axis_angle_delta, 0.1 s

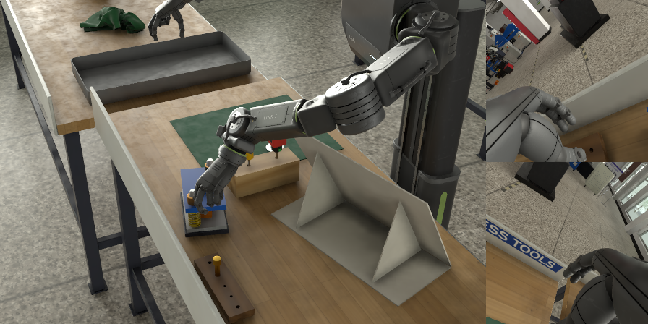R 525 -446 294, 0 1 -100, 99 -10 0, 64, tips 13 1 105, 20 77 105, 5 78 106, -8 34 55, -18 33 50. L 580 190 151, 3 1 -100, -91 -41 -3, 29, tips 12 -18 105, 20 -60 106, 6 -60 105, -8 -33 56, -17 -33 50. Base. Camera 873 1370 1093, -25 -79 -56, -95 31 -1

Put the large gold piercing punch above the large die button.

right position: 0.0 0.0 0.0; gripper: 6.4; thumb: 0.0 0.0 0.0; index: 0.0 0.0 0.0; middle: 0.0 0.0 0.0; ring: 0.0 0.0 0.0; little: 0.1 0.0 -0.1
left position: 0.8 6.4 -2.2; rotation: 0.01 0.01 1.00 8.0; thumb: 0.0 0.0 0.0; index: 0.0 0.0 0.0; middle: 0.0 0.0 0.0; little: 0.0 0.0 0.0
base: 0.0 0.0 0.0
